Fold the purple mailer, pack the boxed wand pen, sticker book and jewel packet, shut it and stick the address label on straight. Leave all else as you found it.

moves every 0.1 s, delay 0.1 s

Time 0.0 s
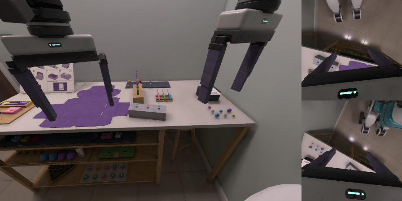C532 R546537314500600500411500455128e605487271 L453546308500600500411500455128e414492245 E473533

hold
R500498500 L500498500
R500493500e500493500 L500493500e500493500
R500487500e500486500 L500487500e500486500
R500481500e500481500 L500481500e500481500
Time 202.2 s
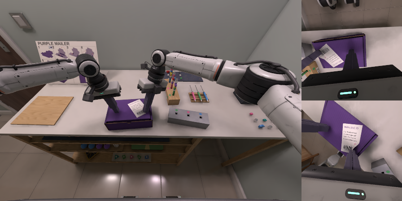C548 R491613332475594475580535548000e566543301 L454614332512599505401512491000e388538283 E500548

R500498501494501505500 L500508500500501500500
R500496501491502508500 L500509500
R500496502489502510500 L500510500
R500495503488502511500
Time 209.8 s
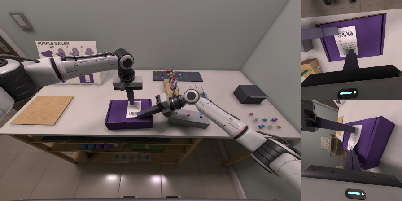C548 R482614326411546496546589507000e591588272 L472615348499600503400499495000e414537298 E500548

L495493461e473491490
L495501457e475496490
L496508463
L498510478
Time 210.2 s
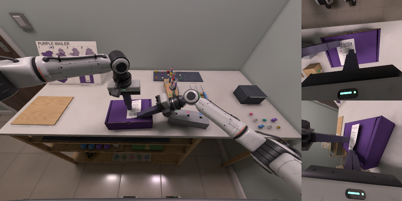C548 R482615326411546496546589507000e590588272 L470614333499600504400500495000e404536294 E500548

L499510492
L500509499
R500500500500500500516 L500508500
hold
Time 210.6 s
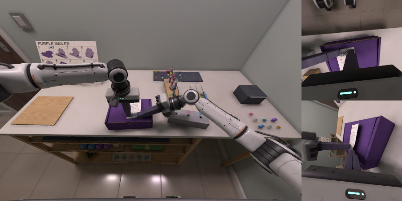C548 R482615327411546496546589507000e590588272 L470618329499600504400500495000e404537294 E500548

hold
hold
hold
L499505500500500500500
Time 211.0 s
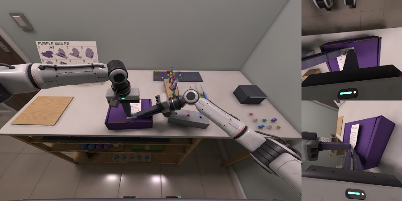C548 R481614327411545496545589507015e590588272 L470618329500600504400500495000e404538294 E500548

hold
hold
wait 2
R502501501
R502498501
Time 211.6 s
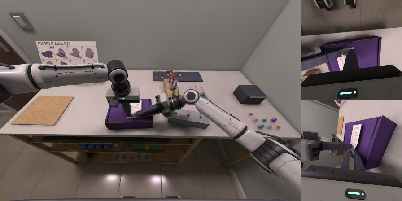C548 R481614327411545496545589507015e590588272 L470618329500600504400500495000e403538294 E500548

R507497501
R511497501
R514498501
R517498503499500499484
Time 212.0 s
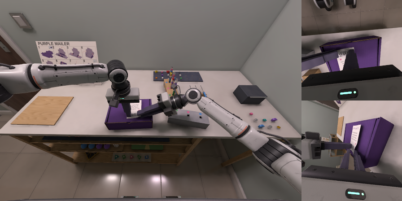C548 R484613327411546496545589507016e593587271 L470618329500600504400500495000e403538294 E500548

R524497513498501496500e510487506
R528496522496502492500
R523501516497501490500
R515506506499500489500
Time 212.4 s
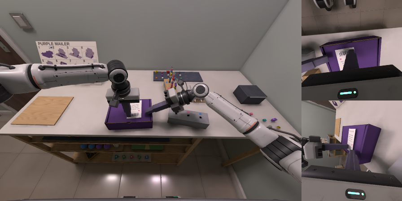C548 R495611333415552496552585503000e596581275 L470618329500600504400500495000e403538294 E500548

R507508501500500493500
R502508501
R500510500
R499508500
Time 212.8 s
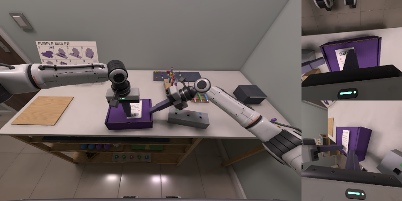C548 R498615333419559496559581503000e596580276 L470618329500600504400500495000e403538294 E500548

R500506500
hold
hold
R500507500 L500505500
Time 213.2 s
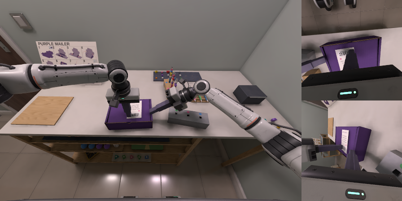C548 R497615333419558496558581503000e596580275 L470618329500600504400500495000e403538294 E500548

R500508500 L503505499
L510505499
L520505499
L527505500
